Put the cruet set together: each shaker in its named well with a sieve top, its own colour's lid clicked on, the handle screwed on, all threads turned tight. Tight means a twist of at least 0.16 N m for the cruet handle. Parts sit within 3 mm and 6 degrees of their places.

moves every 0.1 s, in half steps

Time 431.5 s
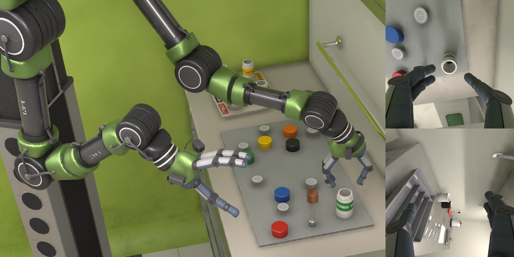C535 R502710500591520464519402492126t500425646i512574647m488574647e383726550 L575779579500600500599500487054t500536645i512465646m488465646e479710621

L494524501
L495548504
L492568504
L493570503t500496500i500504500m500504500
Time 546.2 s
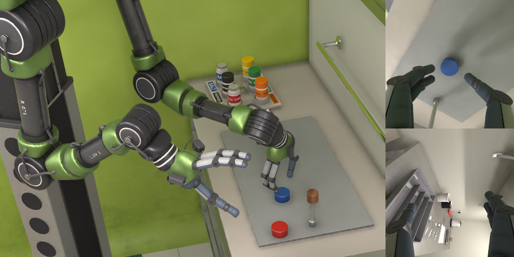C535 R502711500591520464519402492126t500425646i512574647m488574647e384726550 L534793601500600500572500569055t500537645i512464646m488464646e448725636

L500536500
L499552502
L497554500t500496500i500504500m500504500
L496546499m500505500
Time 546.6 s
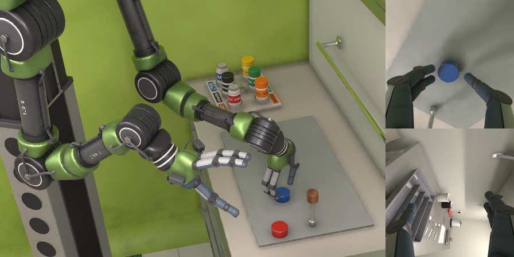C535 R502710500591520464519402492126t500425646i512574647m488574647e384726550 L534801601500600500572500569052t500535645i512465646m488466646e449724636

L497536498t500496500i500505500
Lt500496500i500504500m500505500
Lt500496500i500504500m500505500
Lt500496500i500504500m500505500
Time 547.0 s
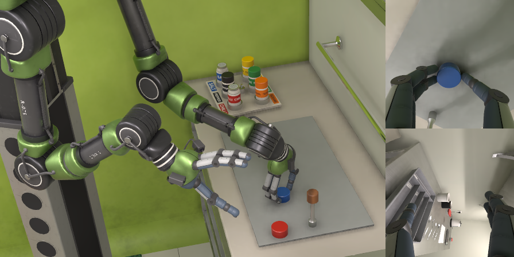C535 R502710500591520464519402492126t500425646i512574647m488574647e384726550 L534804601500600500572500569043t500531645i512470646m488471646e450724635

Lt500496500i500504500m500505500
Lt500496500i500504500m500505500
Lt500501500i500504500m500499500
Lt500499500i500499500m500501500
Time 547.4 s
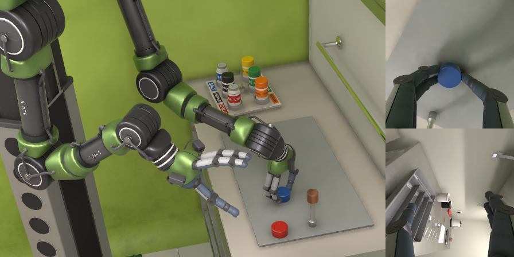C535 R502710500591520464519402492126t500425646i512574647m488574647e384726550 L534804601500600500572500569040t500530645i512473646m488472647e450724635

Lt500481494i500513497m500515496
L495490507t500463483i500526490m500529489
L495470518500496500500t500455472i500537483m500538482
L488456548500492500500t500457474m500539482
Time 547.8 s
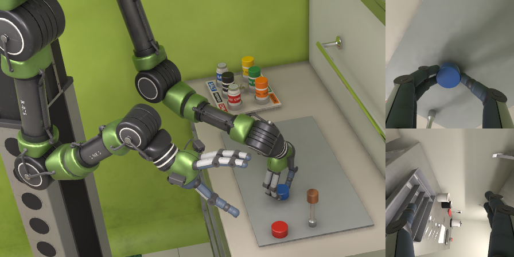C535 R502711500591520464519402492126t500425646i512574647m488574647e384726550 L534802602500600500572500570034t500525643i512473646m488473647e449724636

L481454582500484500500i500538482m500540481
L473462615500480500500t500459476
L470470630500476500500
L469474637500476500500
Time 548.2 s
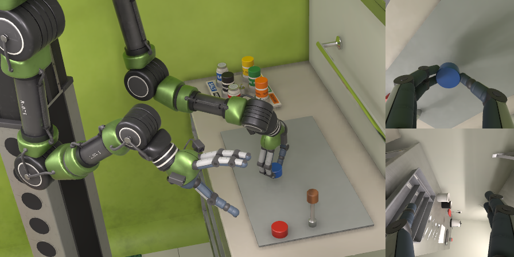C535 R502710500591520464519402492126t500425646i512574647m488574647e383726550 L531795621500600499563501578034t500525643i512473646m488473647e441726643

L469478637500476500500
L469478637502476501500
L471478636502476501500
L471478636502476501500
